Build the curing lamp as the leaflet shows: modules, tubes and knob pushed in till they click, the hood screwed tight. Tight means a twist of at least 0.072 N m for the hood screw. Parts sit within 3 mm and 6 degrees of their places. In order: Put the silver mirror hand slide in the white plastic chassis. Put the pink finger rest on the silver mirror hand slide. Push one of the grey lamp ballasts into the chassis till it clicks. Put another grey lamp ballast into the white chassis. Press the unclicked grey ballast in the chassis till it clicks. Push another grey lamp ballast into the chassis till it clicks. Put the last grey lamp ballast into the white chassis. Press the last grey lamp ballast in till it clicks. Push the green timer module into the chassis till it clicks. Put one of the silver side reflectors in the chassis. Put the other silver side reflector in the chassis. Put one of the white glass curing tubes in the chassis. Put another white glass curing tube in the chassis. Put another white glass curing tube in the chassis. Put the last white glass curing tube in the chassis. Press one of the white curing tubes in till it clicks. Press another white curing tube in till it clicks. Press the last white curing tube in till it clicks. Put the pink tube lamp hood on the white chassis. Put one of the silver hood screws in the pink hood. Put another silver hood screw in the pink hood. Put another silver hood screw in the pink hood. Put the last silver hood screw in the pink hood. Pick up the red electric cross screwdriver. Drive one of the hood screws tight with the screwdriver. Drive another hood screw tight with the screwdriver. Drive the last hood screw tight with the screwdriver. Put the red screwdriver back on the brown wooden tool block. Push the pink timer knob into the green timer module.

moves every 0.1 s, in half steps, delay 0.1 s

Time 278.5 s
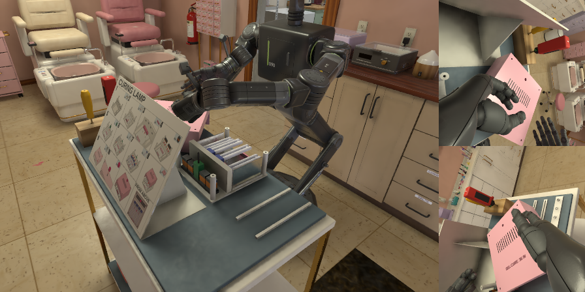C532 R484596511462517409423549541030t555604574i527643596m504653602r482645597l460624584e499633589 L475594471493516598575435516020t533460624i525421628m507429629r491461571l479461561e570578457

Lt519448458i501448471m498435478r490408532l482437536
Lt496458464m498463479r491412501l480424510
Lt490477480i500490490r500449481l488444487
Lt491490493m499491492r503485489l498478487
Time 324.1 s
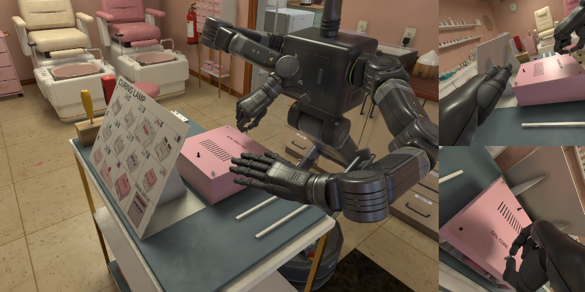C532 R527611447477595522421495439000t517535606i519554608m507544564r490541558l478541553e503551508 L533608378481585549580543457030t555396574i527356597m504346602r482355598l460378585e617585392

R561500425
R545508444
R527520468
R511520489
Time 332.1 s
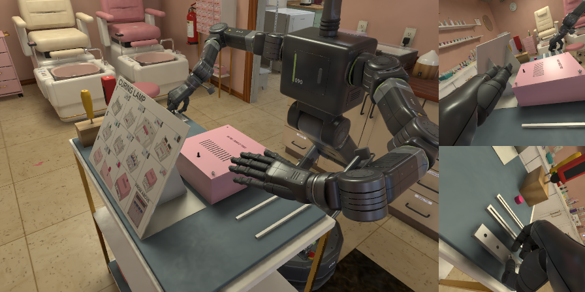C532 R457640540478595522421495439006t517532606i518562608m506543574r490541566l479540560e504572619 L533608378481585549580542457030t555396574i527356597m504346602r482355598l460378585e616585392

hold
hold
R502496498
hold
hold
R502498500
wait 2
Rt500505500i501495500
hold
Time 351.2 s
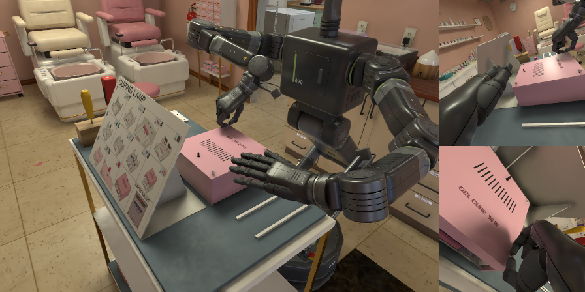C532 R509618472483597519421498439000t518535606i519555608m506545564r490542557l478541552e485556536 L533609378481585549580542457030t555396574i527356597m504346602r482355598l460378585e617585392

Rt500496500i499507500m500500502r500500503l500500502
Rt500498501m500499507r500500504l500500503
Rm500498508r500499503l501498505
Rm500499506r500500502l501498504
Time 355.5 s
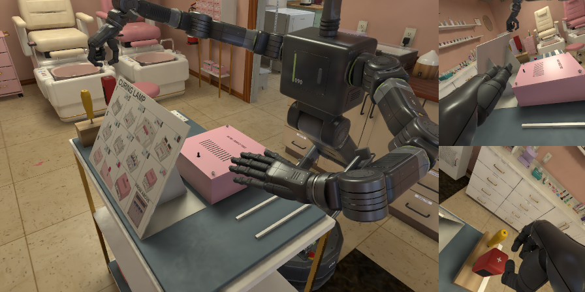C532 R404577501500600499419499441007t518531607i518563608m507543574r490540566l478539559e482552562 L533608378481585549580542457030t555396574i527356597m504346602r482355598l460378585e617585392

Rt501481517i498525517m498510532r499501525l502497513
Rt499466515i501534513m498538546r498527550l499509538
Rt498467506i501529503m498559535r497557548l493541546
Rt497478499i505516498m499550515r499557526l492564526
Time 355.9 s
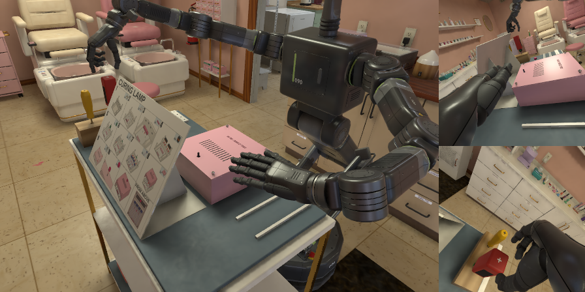C532 R404577501500600499419499441062t517504625i517595626m504566618r489553609l479541589e482552562 L533608378481585549580542457030t555396574i527356597m504346602r482355598l460378585e617585392

Rt498489498m500527502r500533506l492551504
Rr500515498l500523495
Rr500510498l501507497
Rm500501500l501505497
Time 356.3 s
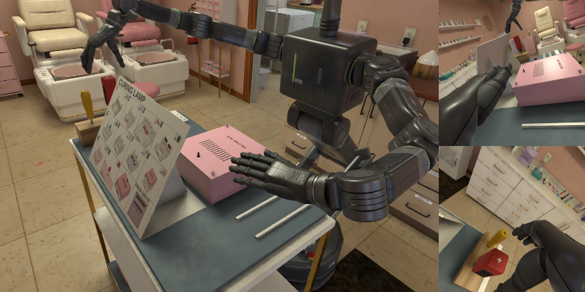C532 R404577501500600499419499441096t515488623i521605624m504606626r488602622l472600604e482552562 L533608378481585549580542457030t555396574i527356597m504346602r482355598l460378585e617585392

hold
R504502502t500505501i500491501m500495499r500493500l500496502
R504510498t500511501i500485501m500489499r500487500l500491505
R504516498498498500500t500513501i500486501m500488500r500488500l500489505
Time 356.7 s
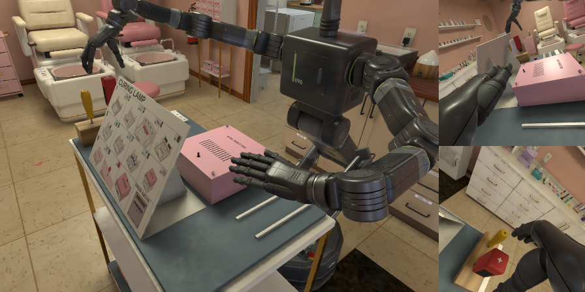C532 R404578501500600499419499441095t515491624i521599625m504603625r488602622l472599605e482552562 L533608378481585549580542457030t555396574i527356597m504346602r482355598l460378585e617585392

R504516496t500513500i500490500m500487500r500488500l500490503
R506516497t500506500i500495500m500494500r500495500l500497501
R506518497t500506500i500497500m500495500r500495500l500498500
R506518497m500499500r500497500l500499500
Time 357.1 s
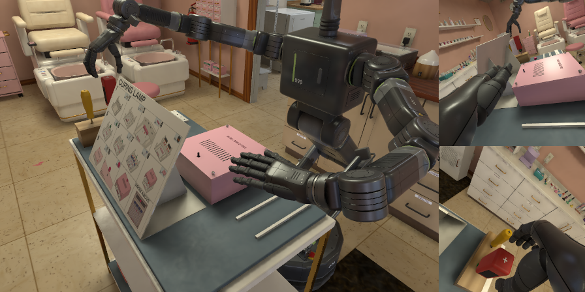C532 R405582499500600498420499440067t515505624i521586626m504589625r488589621l472589609e482555564 L533608378481585549580542457030t555396574i527356597m504346602r482355598l460378585e617585392

R504518496t500508500i500497500m500498500r500497500
R504524496t500501500i500501500m500500501
R504536500t500504500i500498500m500498500
R502544502t500498500i500501500m500498500
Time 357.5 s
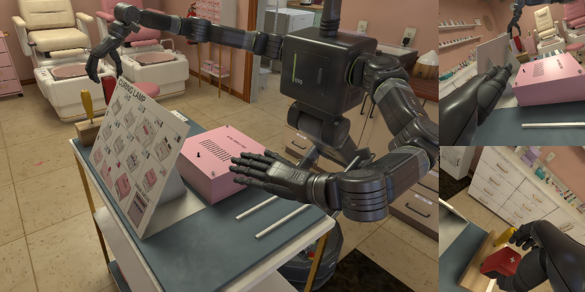C532 R405587498500600498420499440062t515510624i521585626m504588625r488586621l472588609e481557565 L533608378481585549580542457030t555396574i527356597m504346602r482355598l460378585e617585392

R502544502m500498500e497512508
R502534500e500506504
R502514502e498504500
Re498506498
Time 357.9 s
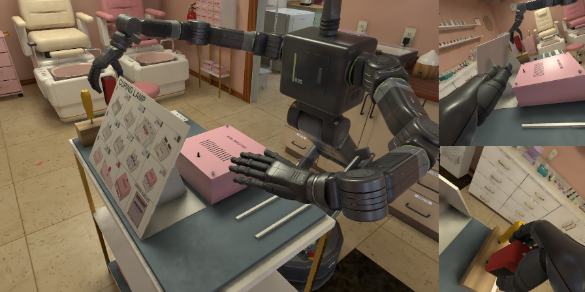C532 R405595498500600498420499440062t515509624i521585626m504586625r488586621l472588609e481559567 L533608378481585549580542457030t555396574i527356597m504346602r482355598l460378585e617585392

hold
hold
hold
hold
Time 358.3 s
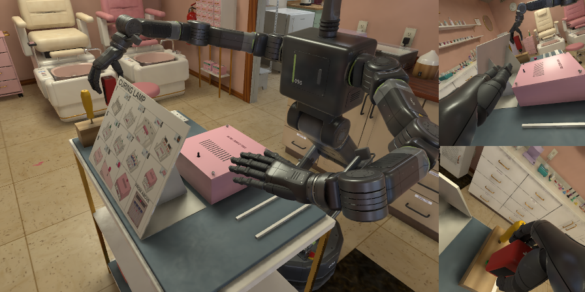C532 R405595499500600498420499440062t515509624i521585626m504586625r488586621l472588609e481560567 L533608378481585549580542457030t555396574i527356597m504346602r482355598l460378585e617585392

Rt500505500i500496500m500495500r500495500l500494500
hold
Rt500505500i500496500m500495500r500495500l500495500
Rt500504500i500495500m500495500r500495500l500495500
Rt500504500i500495500m500495500r500495500l500494500
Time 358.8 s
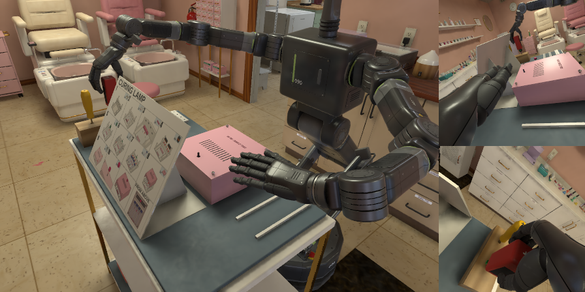C532 R405595499500600498420499440053t515513624i521581626m504581625r488581621l472582609e481560567 L533608378481585549580542457030t555396574i527356597m504346602r482355598l460378585e617585392

Rt500504500i500495500m500495500r500495500l500495500
Rt500504500i500494500m500495500r500495500l500495500
Rt500504500i500494500m500495500r500495500l500494500
Rt500504500i500494500m500494500r500495500l500495500
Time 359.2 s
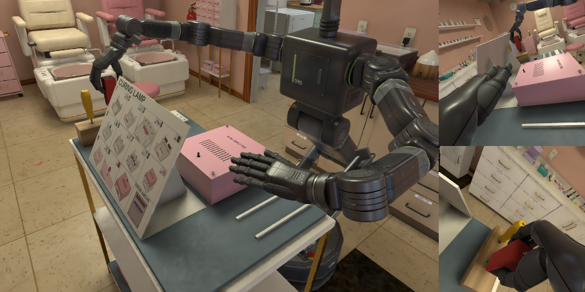C532 R405595499500600498420499440042t515518624i521575626m504574626r488575622l472575609e481560567 L533608378481585549580542457030t555396574i527356597m504346602r482355598l460378585e617585392

Rt500507499i500496499m500498499r500494500
Rt502523494i500489497m500495498
Rt504538487i499482495m500491497r500496499
Rt504541484i499479493m500489496r500494498
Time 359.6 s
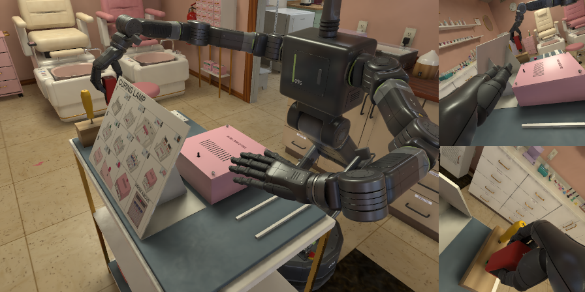C532 R405595499500600498420499440038t515519624i521572625m504572625r488570622l472570609e481560567 L533608378481585549580542457030t555396574i527356597m504346602r482355598l460378585e617586392

Rt503541484i499476493m501487496l500498500
Rl500497500
hold
Rt502540484
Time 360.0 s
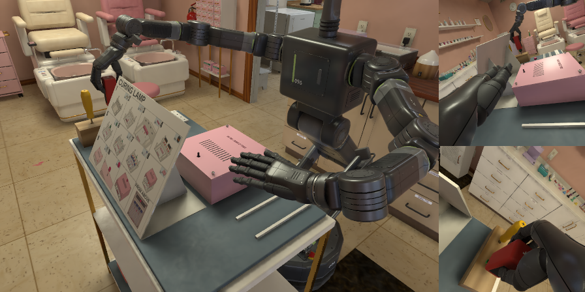C532 R405596499500600498420499440036t517522624i520572625m504572625r487569621l472568609e481560567 L533608378481585549580542457030t555396574i527356597m504346602r482355598l460378585e617585392

hold
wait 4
R502486500
R502464502t501540484
R502442502
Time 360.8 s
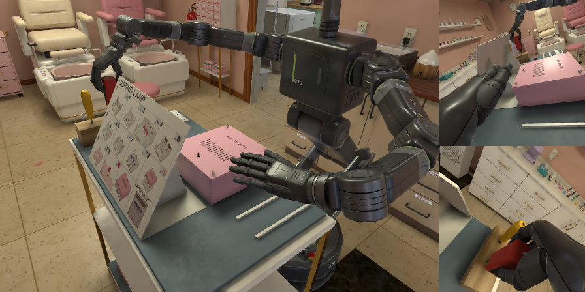C532 R405595499500600499420499440036t517522624i520572625m504572625r487569621l472567609e481560567 L533608378481585549580542457030t555396574i527356597m504346602r482355598l460378585e617586392

R504432502
R506426501
R510418499
R531426495502502500500
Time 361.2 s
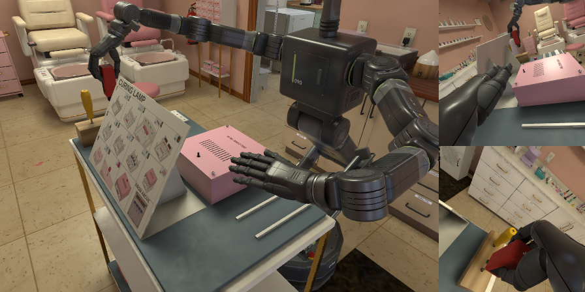C532 R406583499500600498420499440036t516522624i520572625m504572625r487569621l472567609e482555564 L533608378481585549580542457030t555396574i527356597m504346602r482355598l460378585e617585392

R568450484502504500500e510474529
R596476478500506500500e509484555
R606488477500506500500t500540484
R608492475500506500500
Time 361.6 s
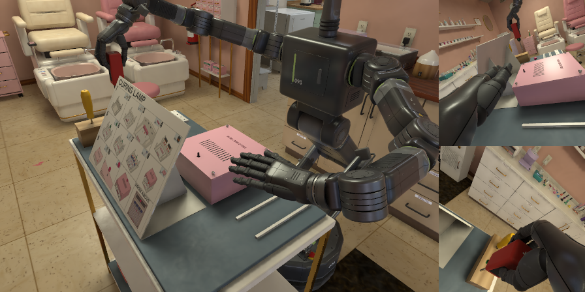C532 R417573496500600499418499442036t516522624i520572625m504572625r487569621l472567609e483550569 L533608378481585549580542457030t555396574i527356597m504346602r482355598l460378585e617585392

R607494473500506498500
R607492471500506498500
R605492473500506498500e506486504
R605490473500506500500e506478497
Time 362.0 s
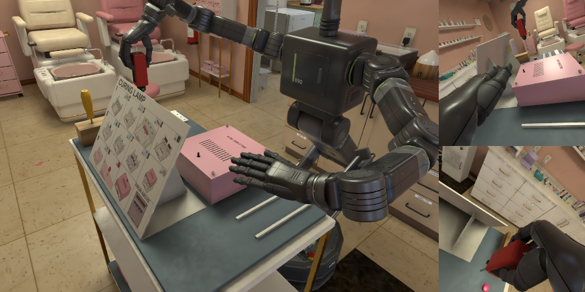C532 R439572490500600499416499446036t514521624i520572625m504572625r487570621l472567609e484548575 L533609378481585549580542457030t555396574i527356597m504346602r482355598l460378585e617585392

R603490475
R599490474500504498500
R596494476500506498500
R594492476500506498500
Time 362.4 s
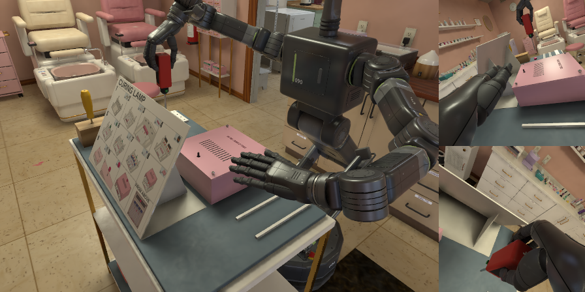C532 R460571484499600499414499449036t514521624i520572625m504572625r487570621l472567609e486544574 L533608378481585549580542457030t555396574i527356597m504346602r482355598l460378585e617585392

R592490478502504500500e507472468
R592492478502504500500e509468465
R590492480500506500500e509470461
R590492480500506498500e510472457
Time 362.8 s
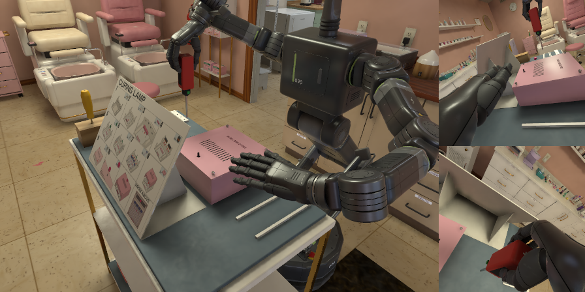C532 R478570479499600499412499452036t514521624i520572625m504572625r487570621l472567609e487539568 L533609378481585549580542457030t555396574i527356597m504346602r482355598l460378585e617585392

R588492479500504498500e512472453
R588492477500504498500e518466447
R586492479500506500500e520466448
R580492483
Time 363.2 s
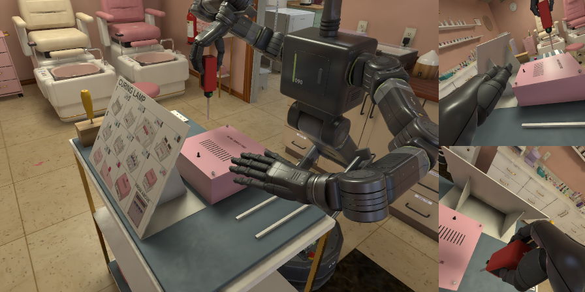C532 R497569474500600499410499456036t514521624i520572625m504572625r487570621l472567609e489533559 L533609378481585549580542457030t555396574i527356597m504346602r482355598l460378585e617585392

R567494486500504500500
R543494492
R518494498
R504496502
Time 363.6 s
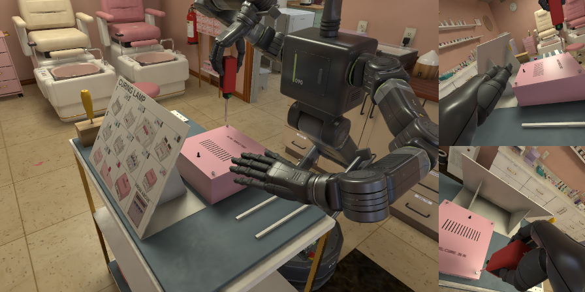C532 R511569470499600499409499459036t514521624i520572625m504572625r487570621l472567609e493528549 L533609378481585549580543457030t555396574i527356597m504346602r482355598l460378585e617585392

hold
hold
hold
hold
R500496504
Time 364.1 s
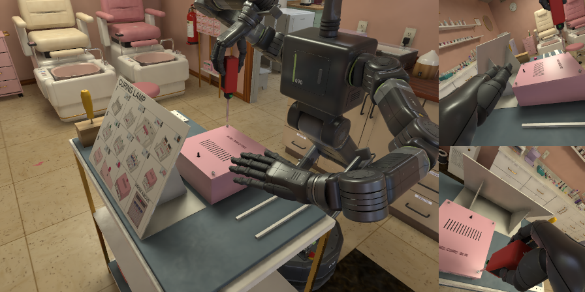C532 R511569470500600499409499458036t514521624i520572625m504572625r487570621l472567609e493528549 L533609378481585549580542457030t555396574i527356597m504346602r482355598l460378585e617585392

R499496506
hold
hold
hold
R502502502
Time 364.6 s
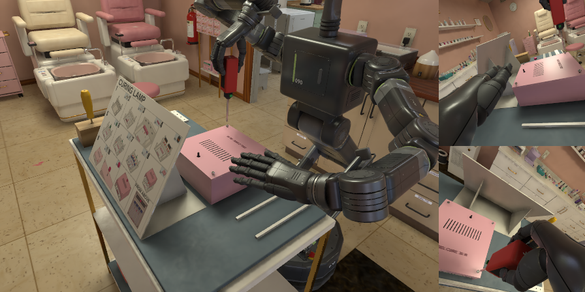C532 R511569471500600499409499458036t514521624i520572625m504572625r487570621l472567609e493528550 L533609378481585549580542457030t555396574i527356597m504346602r482355598l460378585e617585392

R504508502
R502508502
R502504504t503540484m500487496r502493498
R502502504
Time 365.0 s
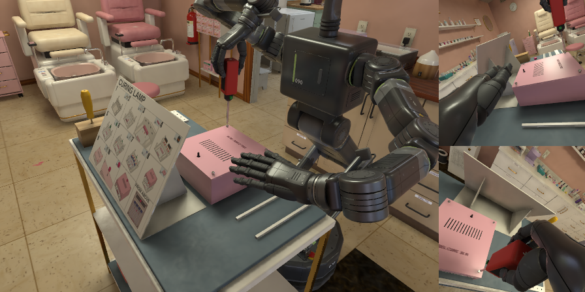C532 R511571470500600499409499458036t514521624i520572625m504572625r487570621l472567609e493529549 L533609378481585549580542457030t555396574i527356597m504346602r482355598l460378585e617585392

R500502504
R500504504
R500504504
R500504502
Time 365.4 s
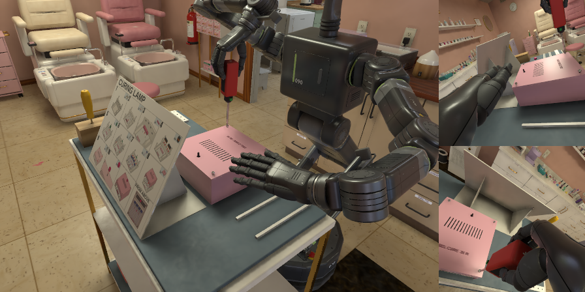C532 R511572471500600499409499458036t515521624i520572625m504572625r488570621l472567609e493529549 L533609378481585549580542457030t555396574i527356597m504346602r482355598l460378585e617585392

R500504502
R502506504
R502504504
hold
